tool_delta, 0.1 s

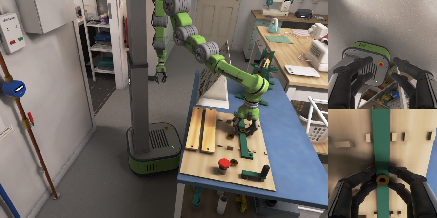R 404 691 837, 0 100 0, 98 0 -21, 21, tips 19 -18 146, 18 19 146, -18 19 146, -18 -18 146. L -2 970 1871, -1 98 -21, 91 10 40, 40, tips 18 28 147, 18 -27 147, -18 -27 147, -18 27 147. Base. Camera 1574, 2 56 83, 100 -3 0

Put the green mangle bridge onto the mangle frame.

R501502487500500500485t500540474i500449461m500449460r500551461 L500500500500500500501t500500500i500500500m500500500r500500500 B500500500
